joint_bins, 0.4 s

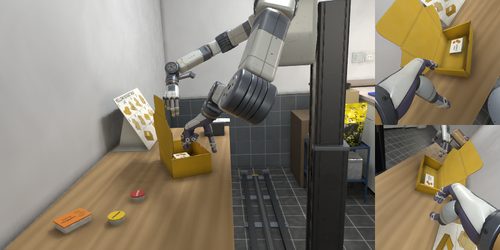R joints 70 51 -95 79 -58 60 92, 516 -245 976, 0 0 -100, -17 99 0, 34, tips 15 23 124, 24 72 125, 6 71 125, -10 40 66, -21 39 59. L joints 17 52 -71 132 0 -64 60, 330 126 928, 0 0 -100, -93 37 0, 96, tips 15 12 123, 24 -105 124, 6 -107 125, -10 -40 66, -22 -39 60. Torso joints 876. Base. Camera 109 1154 1275, 24 -94 -24, -97 -23 -7

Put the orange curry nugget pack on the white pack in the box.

128 128 128 128 128 128 128 91 128 128 128 128 128 128 128 128 128 128 128 128 128 128 128 112 160 151 122 124 133 178 255 128 128 128 128 128 128 128 128 128 128 128 128 128 128 128 127 128 128 128
